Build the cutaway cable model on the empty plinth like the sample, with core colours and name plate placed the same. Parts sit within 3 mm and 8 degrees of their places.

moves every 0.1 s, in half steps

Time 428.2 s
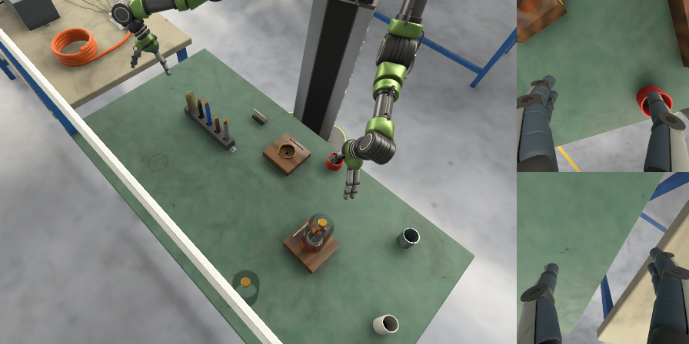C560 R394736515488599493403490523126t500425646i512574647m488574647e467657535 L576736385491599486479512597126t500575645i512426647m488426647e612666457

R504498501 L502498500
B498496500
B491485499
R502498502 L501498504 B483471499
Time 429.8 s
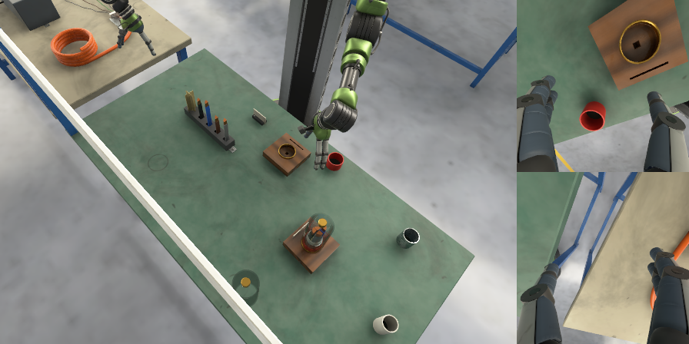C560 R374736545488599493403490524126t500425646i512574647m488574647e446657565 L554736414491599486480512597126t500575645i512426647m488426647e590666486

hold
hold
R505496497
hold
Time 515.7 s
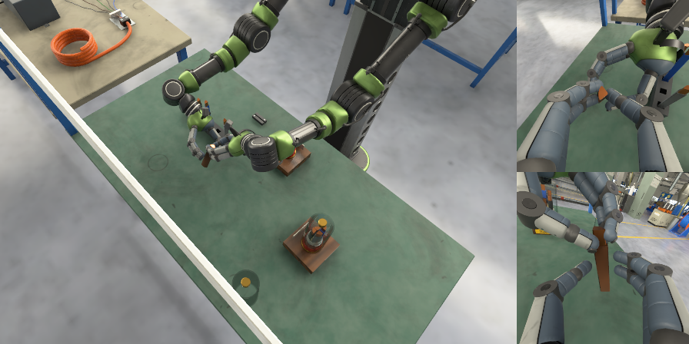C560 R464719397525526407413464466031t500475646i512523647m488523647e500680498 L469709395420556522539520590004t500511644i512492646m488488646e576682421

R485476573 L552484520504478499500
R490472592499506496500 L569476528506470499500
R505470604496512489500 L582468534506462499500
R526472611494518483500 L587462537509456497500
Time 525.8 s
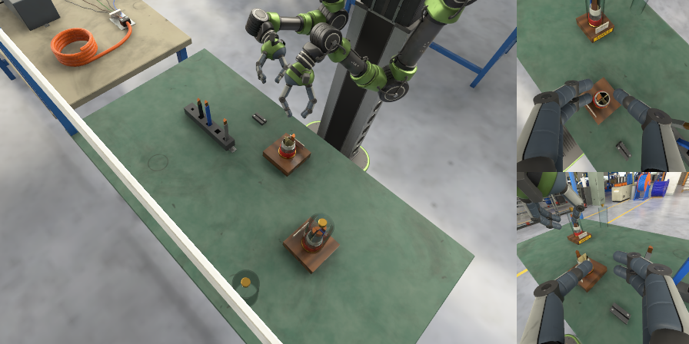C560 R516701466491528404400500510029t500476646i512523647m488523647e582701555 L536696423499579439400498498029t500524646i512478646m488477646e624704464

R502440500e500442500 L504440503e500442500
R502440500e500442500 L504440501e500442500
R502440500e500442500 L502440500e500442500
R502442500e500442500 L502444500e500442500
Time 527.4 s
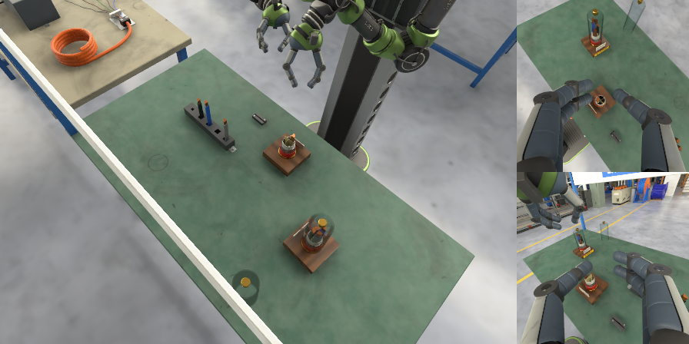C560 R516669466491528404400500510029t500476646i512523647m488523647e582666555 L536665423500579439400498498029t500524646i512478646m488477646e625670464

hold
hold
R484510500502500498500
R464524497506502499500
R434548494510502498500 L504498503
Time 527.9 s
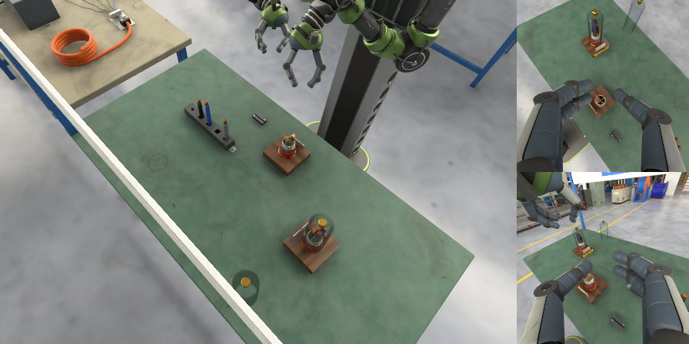C560 R514670466491529405400500510029t500476646i512523647m488523647e580667554 L536664423499579439400498498029t500524646i512478646m488477646e625670464

R412566493514504498500
R396582493519504497500
R388590493523504495500
R384594493527504494500
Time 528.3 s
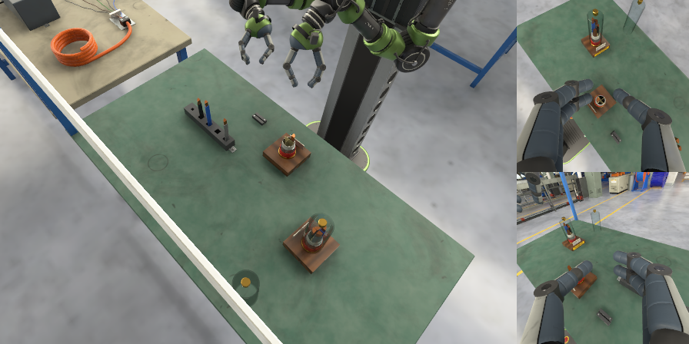C560 R499682465490537408401501512029t500476646i512523647m488523647e568669549 L536664423499579439400498498029t500524646i512478646m488477646e625670464

R384592493531502495500
R384590493533500495500
R382588493535498497500
R380586492537496497500
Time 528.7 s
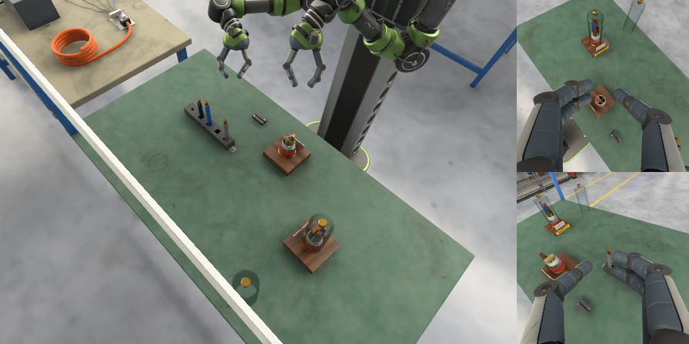C560 R483696464491550414401502512029t500476646i512523647m488523647e550670542 L536664423499579439400498498029t500524646i512478646m488477646e625670464

R378584492539494498500 L502498500
R378580492539492498500
R384574493536490499500
R404558496530490500500
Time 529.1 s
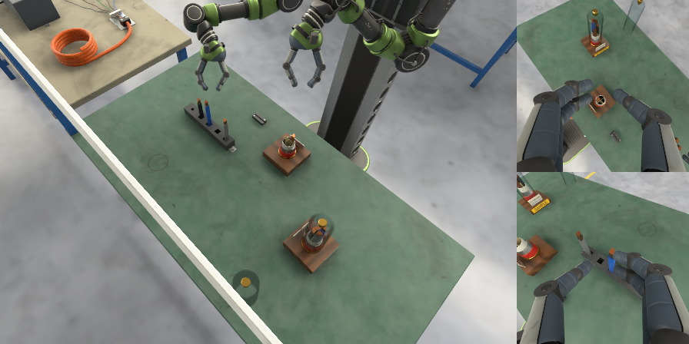C560 R461711462495567426400502508029t500476646i512523647m488523647e528665534 L536664423499579439400498498029t500524646i512478646m488477646e625670464

R426544497524492502500
R454528499518494503500
R474516500512496502500
R488508500508498501500
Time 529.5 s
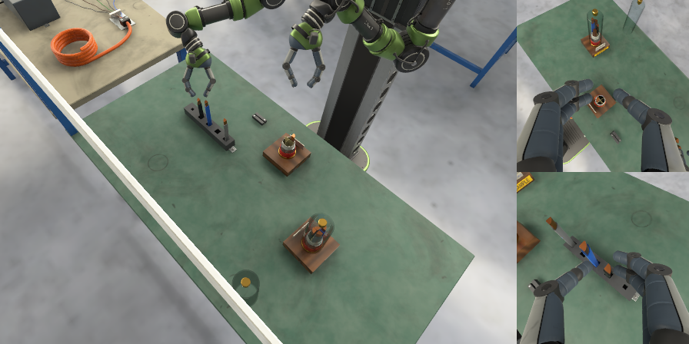C560 R451718462498575434400501504029t500476646i512523647m488523647e515659529 L536664423500579439400498498029t500524646i512478646m488477646e625670464

R496504499
R500502500504500501500
hold
hold
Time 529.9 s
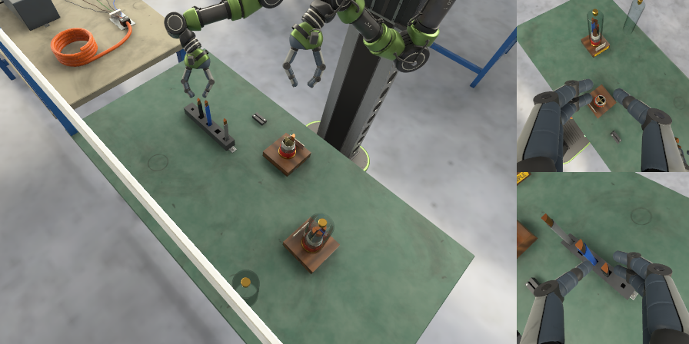C560 R450718462498577436400500504029t500476646i512523647m488523647e513658528 L536664423499579439400498498029t500524646i512478646m488477646e625670464

hold
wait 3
R504496499
hold
hold
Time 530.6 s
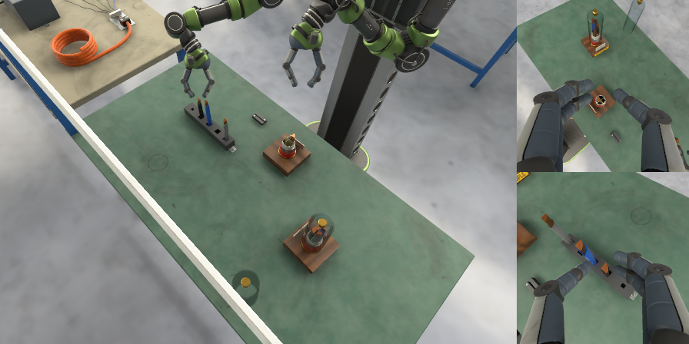C560 R450718462498577436400500504029t500476646i512523647m488523647e513658528 L536664423499579439400498498029t500524646i512478646m488477646e625670464

hold
hold
R502512500
R502526502500498502500
R502538502
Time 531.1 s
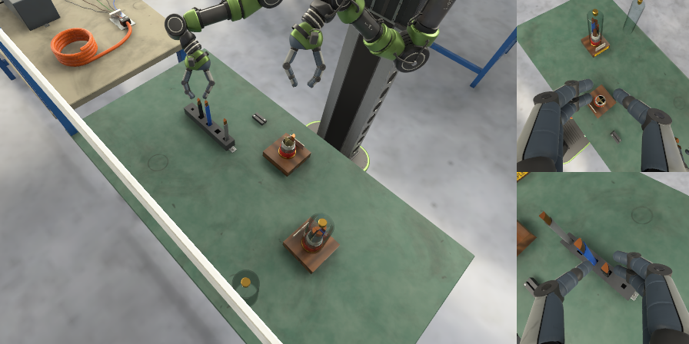C560 R450720462498577436400500503029t500476646i512523647m488523647e513657528 L536664423499579439400498498029t500524646i512478646m488477646e625670464

R502542502
R504538501
R504532501
R504520501
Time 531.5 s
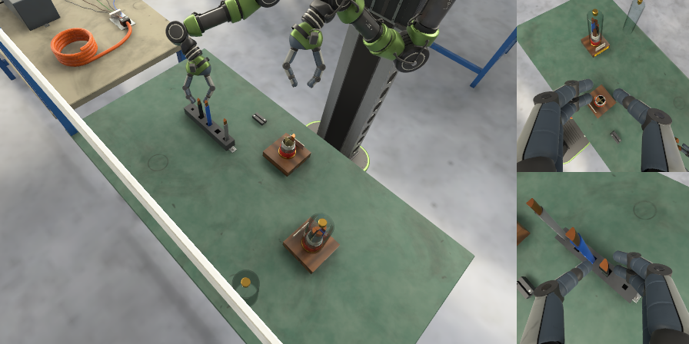C560 R450727462498577436400500503029t500476646i512523647m488523647e511656527 L536664423499579439400498498029t500524646i512478646m488477646e625670464

R504510501500500500500
hold
Rt500504500i500495500m500495500
Rt500505500i500494500m500494500
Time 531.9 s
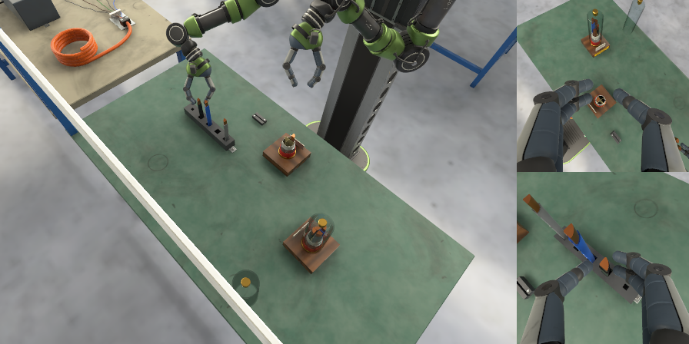C560 R450728462498577436400500503026t500478646i512521647m488521647e511656527 L536664423499579439400498498029t500524646i512478646m488477646e625670464

Rt500505500i500494500
Rt500505500i500494500m500494500
Rt500505500i500494500m500494500
Rt500505500i500494500m500494500
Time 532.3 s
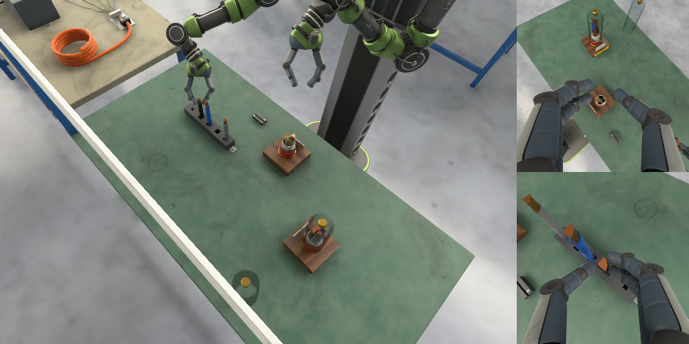C560 R450728462498577436400500503013t500484646i512514647m488514647e511656527 L536664423500579439400498498029t500524646i512478646m488477646e625670464

Rt500505500i500494500m500494500
Rt500505500i500494500m500497500
Rt500500499i500494499m500499499
Rt500502499i500498499m500496499
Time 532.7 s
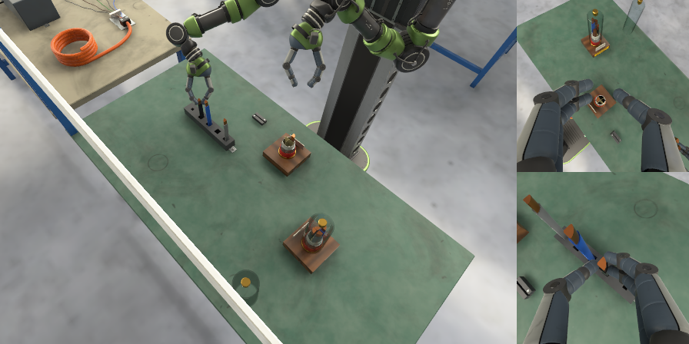C560 R450728462498577436400500503009t500485646i512509647m488513647e511656527 L536664423499579439400498498029t500524646i512478646m488477646e625670464

Rt500515493i500490495m500487494
Rt500527486i500482490m500478490
Rt500534479i500475486m500472485
Rt500532480
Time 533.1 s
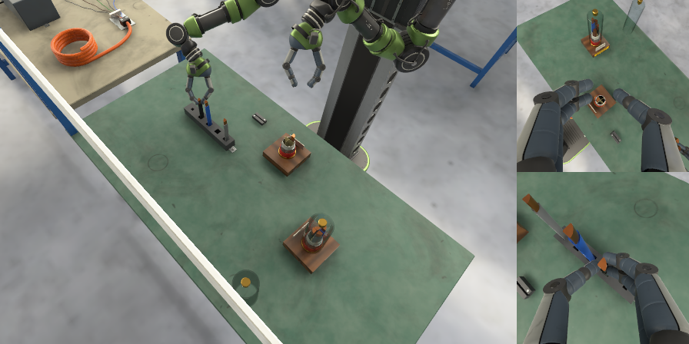C560 R450728462498577436400500503004t500489644i512508646m488511647e511656527 L536664423500579439400498498029t500524646i512478646m488477646e625670464

hold
Rt500530481
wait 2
R502482500 L516500484498504500500
R502466500 L531502466498510502500
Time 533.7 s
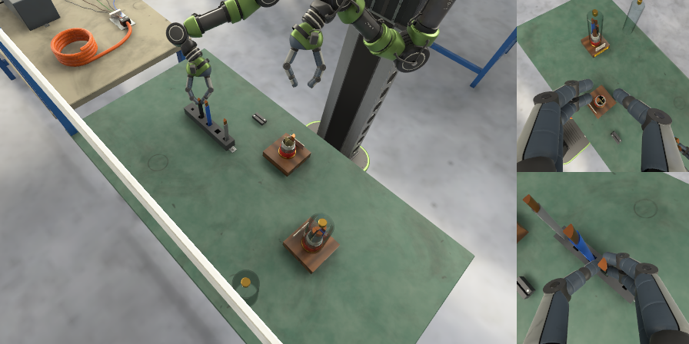C560 R450727462498577436400500503004t500489644i512508646m488511647e511656527 L536664422499579438400498499029t500524646i512478646m488477646e625670464

R504448501 L553510439494520501500
R504440499497502504500 L573520420491530503500
R506448499493508509500 L578528412490538502500
R504460501489516517500 L575530416489540504500
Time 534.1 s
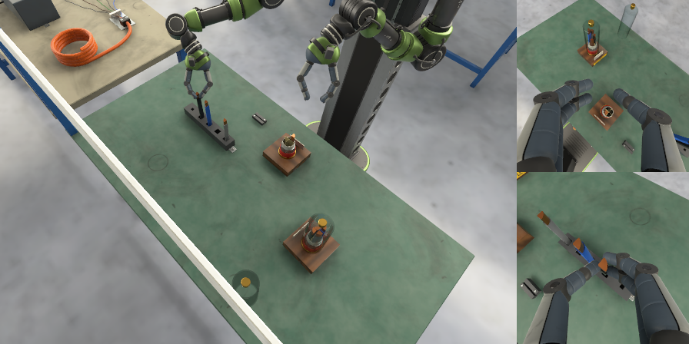C560 R450719462495576435400497505004t500489644i512508646m488511647e514658529 L546668410489576436401498515029t500524646i512478646m488477646e638670466

R509476505485526522500 L565532427489540504500
R513482510480532525500 L558530436489538504500
R524490516478538523500 L553530443489536504500
R531492521479542521500 L549530445489534504500
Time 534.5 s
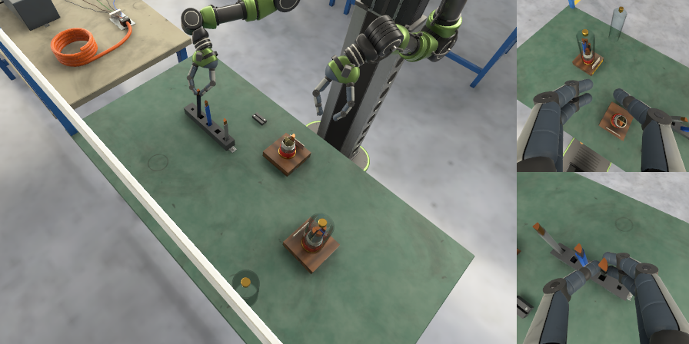C560 R452717463474567431403486522004t500489644i512509646m488511647e528665534 L554673399474573436406497535029t500524646i512478646m488477646e648668475

R543498527480544515500 L548532447490534502500
R549500527478546511500 L549536443490534502500
R554504528479546507500 L552540439490536502500
R556506529479548505500 L557544432489538504500
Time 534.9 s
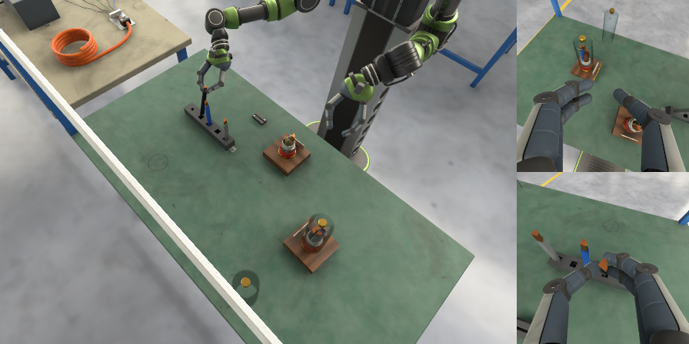C560 R457717467456559432411485544004t500489644i512509646m488511647e547669541 L561678392463570438413498550029t500524646i512478646m488477646e647668482

R561508527480548501500 L564550423489538504500
R563508526478548499500 L569552417489536504500
R567506522478546497500t500529482i500474485m500471484 L564548425491530503500
R570506518479546495500 L554536437493522503500
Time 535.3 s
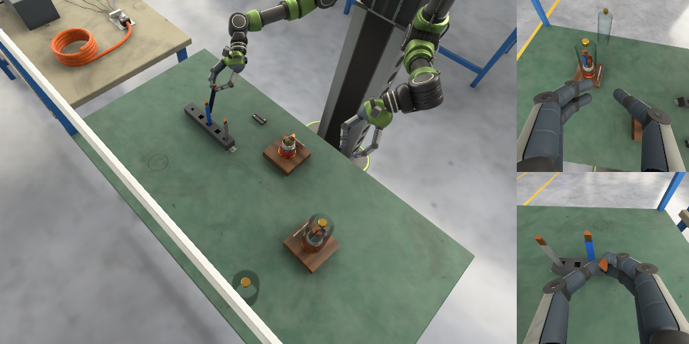C560 R466718471440552439426491566004t500489644i512509646m488511647e565670548 L570686380450565443425499566029t500524646i512478646m488477646e638669479

R575504515477546493500 L536522459
R579504512477546491500
R584500508475544490500
R586496505477542489500
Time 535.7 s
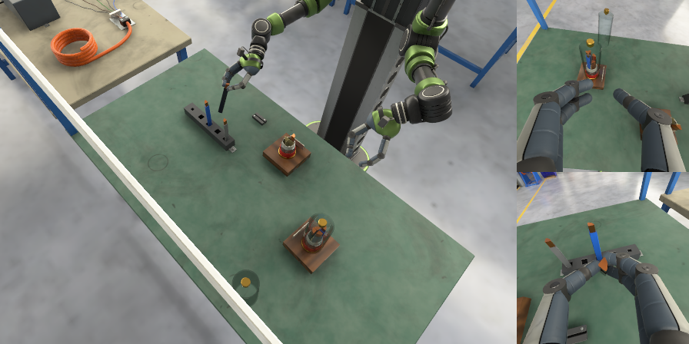C560 R479718472427548451446505584004t500489644i512509646m488511647e579667557 L574689374446564445429500570029t500524646i512478646m488477646e636669475

R589492499477538489500
R590486491479534489500
R593482484481530489500
R592478477483526489500
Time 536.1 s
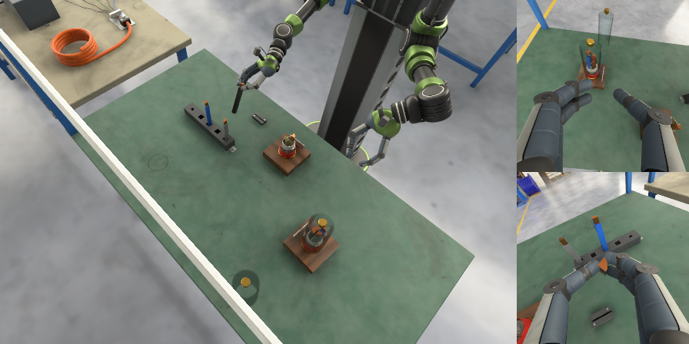C560 R493717470422548460463517591004t500489644i512509646m488511647e580663572 L574688374446564445428500570029t500524646i512478646m488477646e636669475

R595474470486522488500
R597466462488518486500
R598456450490516484500
R600448438492516483500t500529483
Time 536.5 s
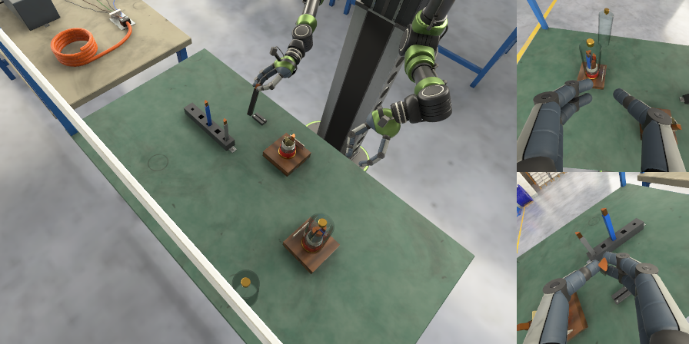C560 R506712465422550464473525593004t500489644i512508646m488511647e567662581 L574688374446564445428500570029t500524646i512478646m488477646e636669475

R600442426497518481500
R599438416501518478500
R593434403504518476500
R586436396508518473500
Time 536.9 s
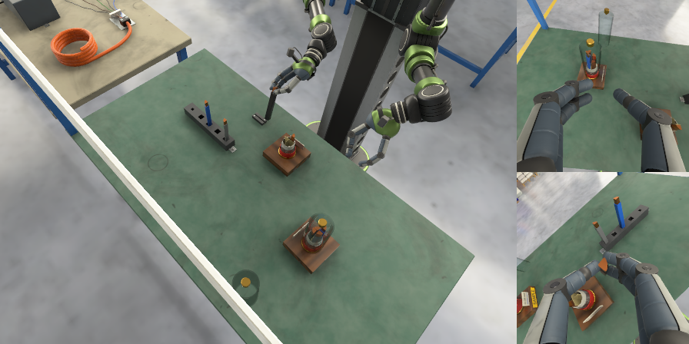C560 R522702451425560472487528595004t500489644i512508646m488511647e556666571 L574688374446564445428500570029t500524646i512478646m488477646e636669475

R578440386514516474500
R568450381520514475500
R555474391530512478500
R540500409535510481500
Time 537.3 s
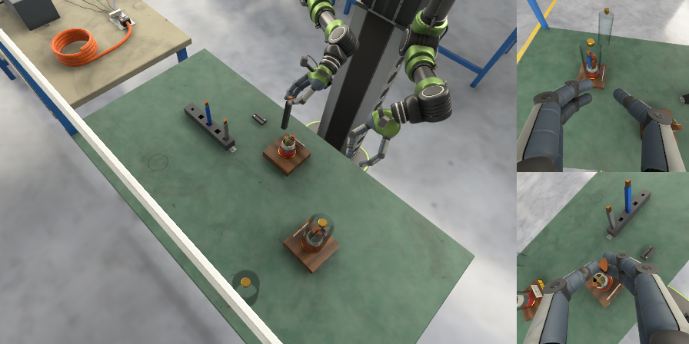C560 R532696433432572485498518598004t500489644i512508646m488511647e557670547 L574689374446564445428500570029t500524646i512478646m488477646e636669475

R525520439534508487500
R515528466528504490500
R506526489519502495500
R502520500512502498500
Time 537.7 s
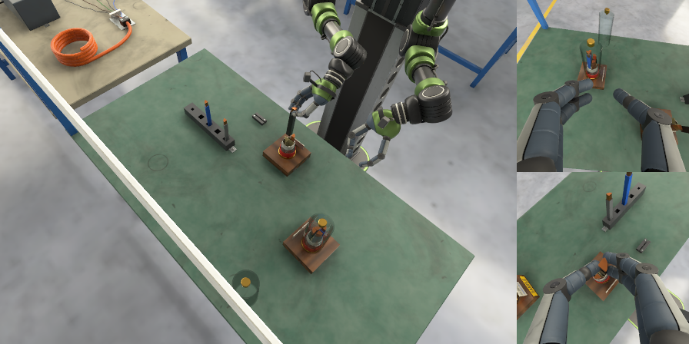C560 R535701427435576499501503600004t500489644i512508646m488511647e559669531 L574689374446564445428500570029t500524646i512478646m488477646e636669475

R499514504508502499500
R499508504
R500504502502500498500
Rt500528484m500470483
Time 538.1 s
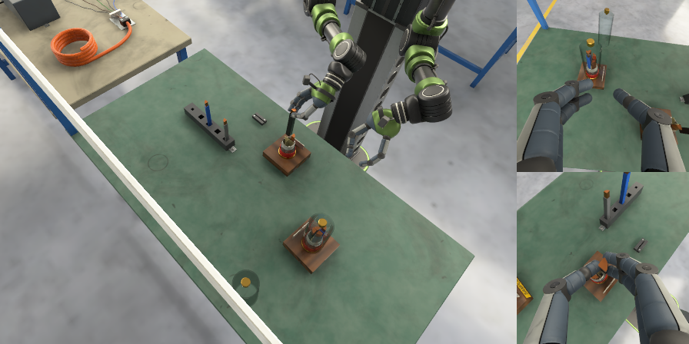C560 R535702427435576501502500600004t500489644i512508646m488511647e559669529 L574689374446564445428500570029t500524646i512478646m488477646e636669475

hold
hold
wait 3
R499498506 L499500504
hold
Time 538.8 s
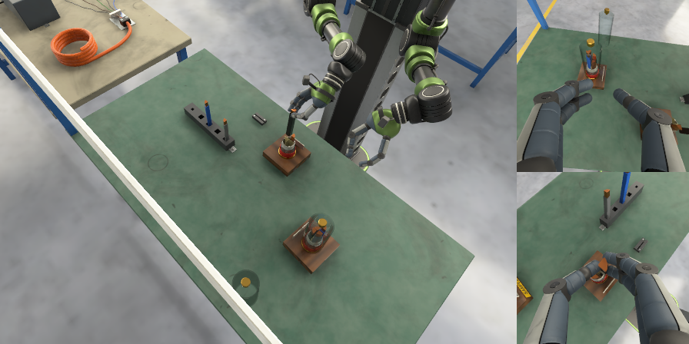C560 R535702427436577501502500600004t500489644i512508646m488511647e559669529 L574689374446564445428500570029t500524646i512478646m488477646e636669475

hold
L499498504
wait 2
R499500496500502498500 L499498504
R498502488501506494500
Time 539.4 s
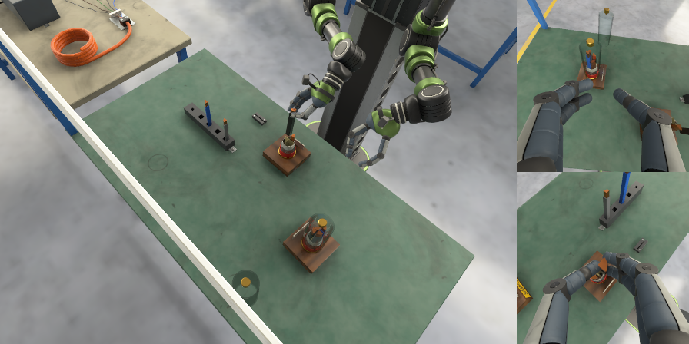C560 R535702427436577501502500600004t500489644i512508646m488511647e559669530 L574689374446564445428500570029t500524646i512478646m488477646e636669475

R497504479
R497506477499506494500
R499508482
R499512490
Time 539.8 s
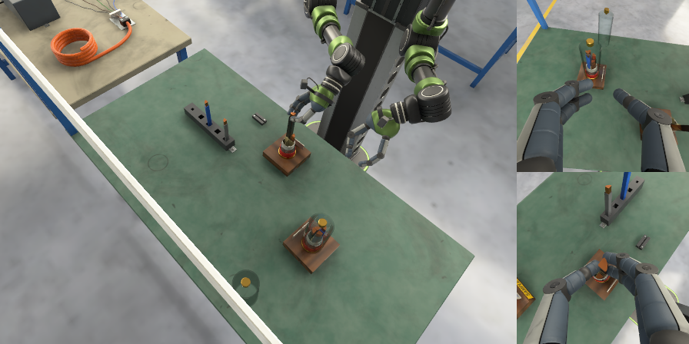C560 R534704424438579503505500600004t500489644i512508646m488511647e559668525 L574689374446564445428500570029t500524646i512478646m488477646e636669475

R501516496
R502516500
R501514504
hold
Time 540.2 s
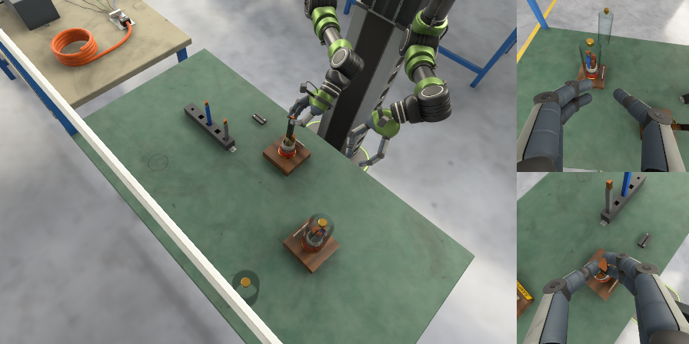C560 R534706423439579504505500600004t500489644i512508646m488511647e559668525 L574689374446564445428500570029t500524646i512478646m488477646e636669475

hold
R500498502
hold
hold
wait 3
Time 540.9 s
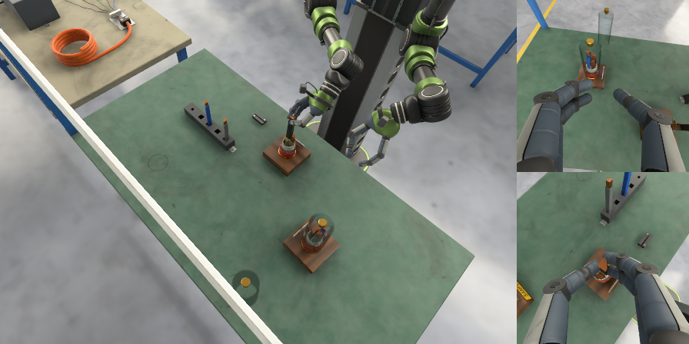C560 R534707423439579503505500600004t500489644i512508646m488511647e559668525 L574689374446564445428500570029t500524646i512478646m488477646e636669475

hold
R502510502
R502524502
R501542504
R499552504
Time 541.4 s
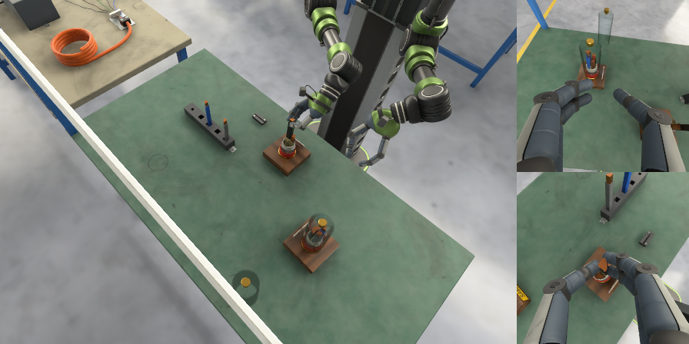C560 R534711423439579504505500600004t500489644i512508646m488511647e559668525 L574689374446564445428500570029t500524646i512478646m488477646e636669475

R499560504t500527485m500470482
R500560502
R502554502
R502542502
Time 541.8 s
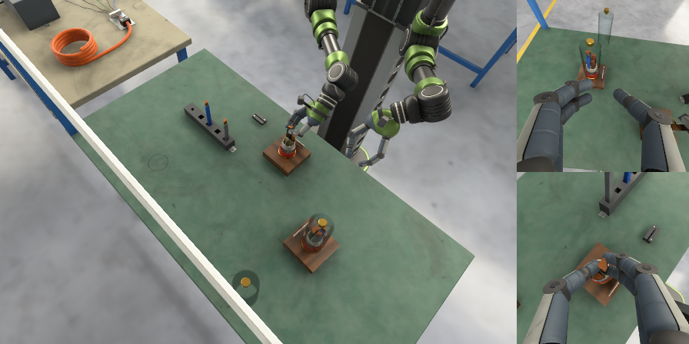C560 R534720423439579504505500600004t500488644i512508646m488511647e559668525 L574689374446564445428500570029t500524646i512478646m488477646e636669475

R502526502
hold
hold
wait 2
R499500504t500515494i500486494m500484493
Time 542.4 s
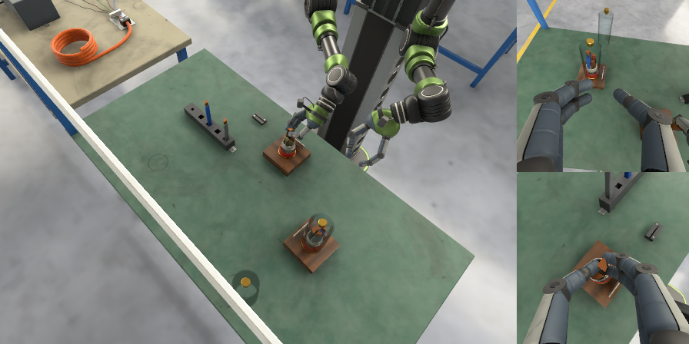C560 R534723423439579503505500600004t500488644i512508646m488511647e559668524 L574689374446564445428500570029t500524646i512478646m488477646e636669475

Rt500501500i500499500m500499500
R499500504500500500500t500499500i500501500m500501500
Rt500498500i500503500m500503500
Rt500497499i500503499m500503499
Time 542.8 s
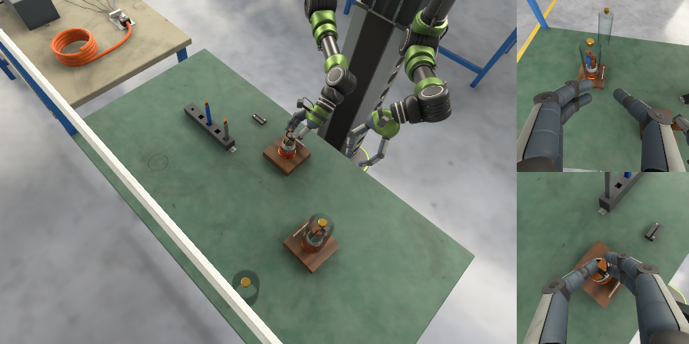C560 R534723424439579503505500600009t500486645i512510647m488513647e559668525 L574689374446564445428500570029t500524646i512478646m488477646e636669475

Rt500492499i500510499m500508499
Rt500492500i500509500
Rt500495500m500505500
Rt500499501
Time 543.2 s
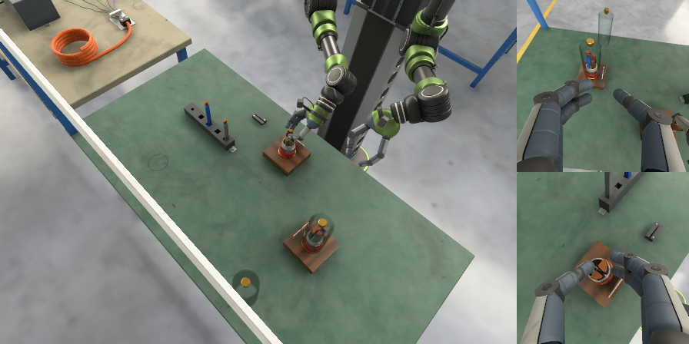C560 R534723424439579503505500600024t500479645i512519646m488520646e559668525 L574689374446564445428500570029t500524646i512478646m488477646e636669475

hold
R502488502
R504470503i500501500
R508454501498498502500t500498500i500503500m500502500
R508448501493496503500
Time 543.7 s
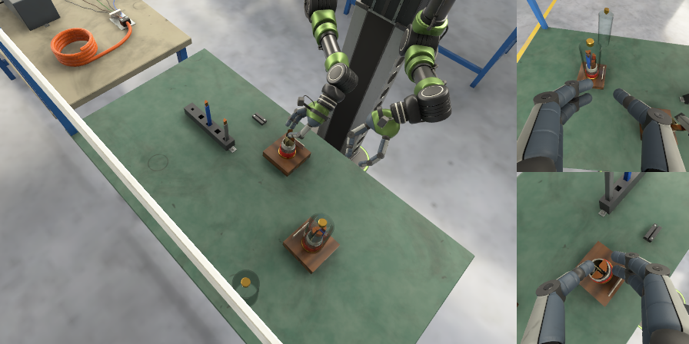C560 R534720423439579503505500600025t500479646i512520646m488521646e559668525 L574689374446564445428500570029t500524646i512478646m488477646e636669475

R506452501487490506500
R500462502478484511500t500499500
R490472502473478516500
R479480505468474522500
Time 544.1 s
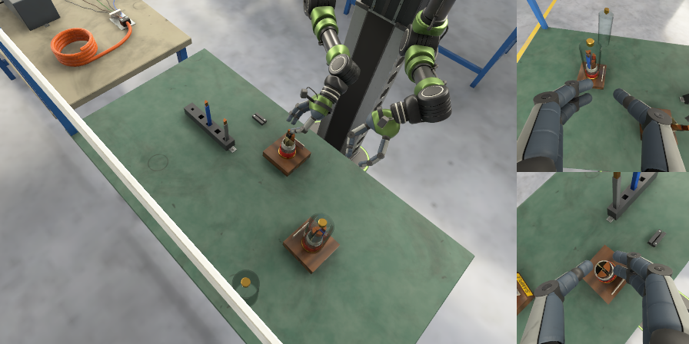C560 R535713423435576492498509600028t500477646i512522646m488522646e559669531 L574689374446564445428500570029t500524646i512478646m488477646e636669475

R469486505468470524500
R462490509468468526500
R456492510472466528500
R450494511474464528500
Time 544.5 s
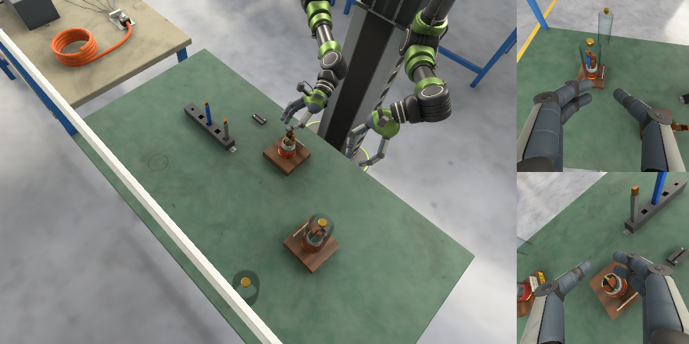C560 R529711423429563469480524595029t500477646i512523646m488522646e557670542 L574689374446564445428500570029t500524646i512478646m488477646e636669475

R446496512478462529500
R439498513480462527500
R437500515486460526500
R435502515490458525500
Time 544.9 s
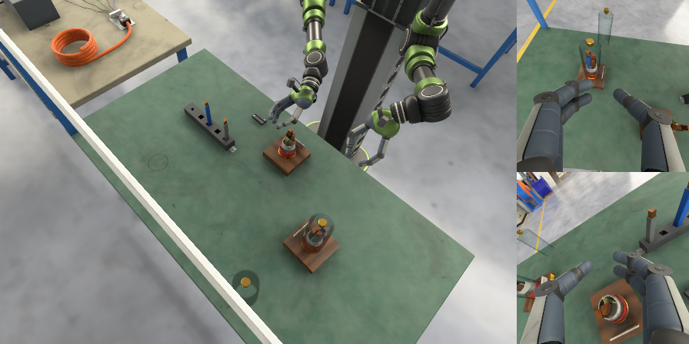C560 R520710424429548448458530586029t500477646i512523646m488522646e558670552 L574689374446564445428500570029t500524646i512478646m488477646e636669475

R435502515495458523500
R433500516499458522500
R433500516503458521500
R433502518509458520500
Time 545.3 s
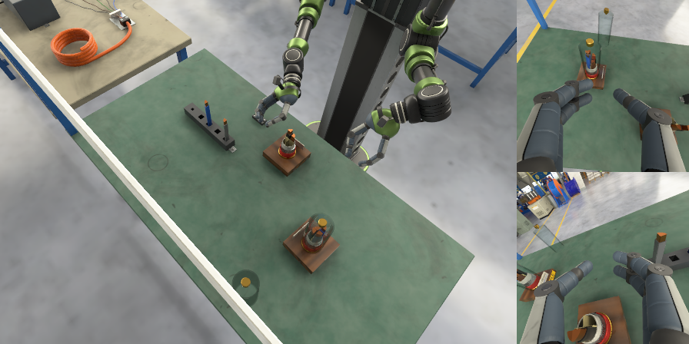C560 R509710425437539432436525573029t500477646i512523646m488522646e561669554 L574689374446564445428500570029t500524646i512478646m488477646e636669475

R432504520514458516500
R430502520518458515500
R430502520522458513500
R430502520525458512500
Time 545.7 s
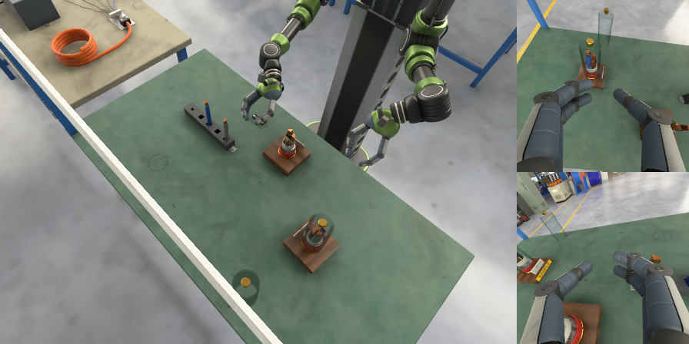C560 R500711427449539423421514560029t500477646i512523646m488522646e561670549 L574689374446564445428500570029t500524646i512478646m488477646e636669475

R432502520527458510500
R434502521529460508500
R436502521532460505500
R438502521534462503500
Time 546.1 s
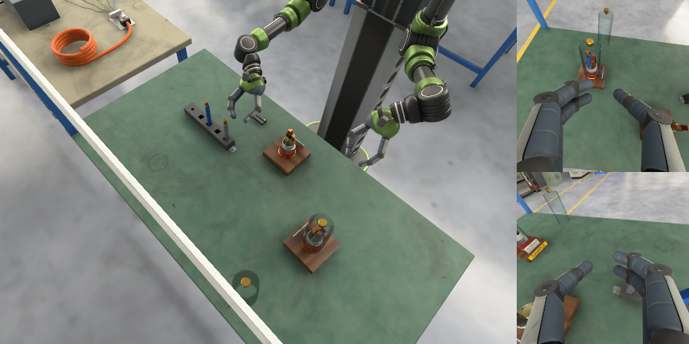C560 R488711430466549420408501540029t500477646i512523646m488522646e553670541 L574689374446564445428500570029t500524646i512478646m488477646e636669475

R442502520534462501500
R444504520535462497500
R451506519535464495500
R459508518533466493500
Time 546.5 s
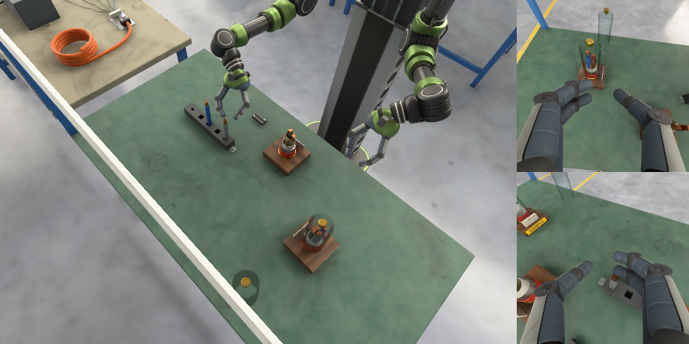C560 R480713433482563424402496520029t500477646i512523646m488522646e541668532 L574689374446564445428500570029t500524646i512478646m488477646e636669475

R472508514531472493500
R482506512526478492500
R493504509519484493500
R497502506513488494500
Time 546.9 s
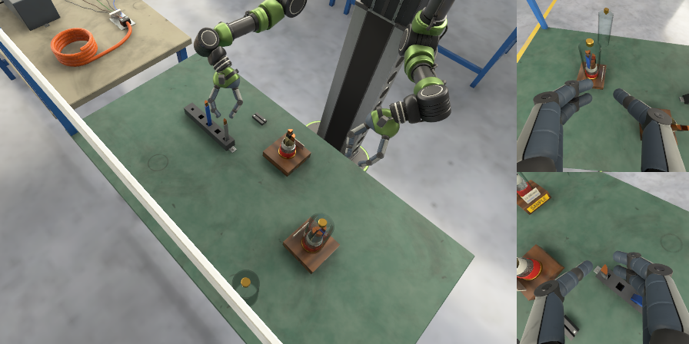C560 R476714435495574433400498506029t500477646i512523646m488522646e531664525 L574689374446564445428500570029t500524646i512478646m488477646e636669475

R501502504
hold
R502500502502498498500
hold
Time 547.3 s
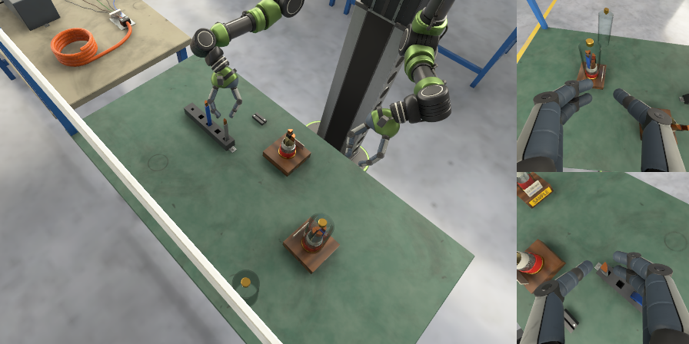C560 R476715436498576435400500503029t500477646i512523646m488522646e529663524 L574689375446564445428500570029t500524646i512478646m488477646e636669475

hold
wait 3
R504498501
hold
R504500501
